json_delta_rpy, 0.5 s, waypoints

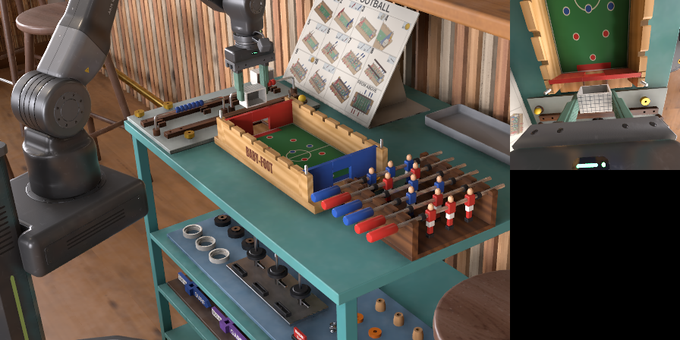R 580 -76 117, 0 -1 -100, -94 33 0, 55. Base. Camera -849 -1341 897, 66 59 -46, 64 -77 -7

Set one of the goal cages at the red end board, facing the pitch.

{"arm": {"position": {"x": 0.0, "y": 0.0, "z": -48.0}, "grip": 0.45}, "base": {"forward": 0.3, "left": 0.4, "turn_left": 0.0}}
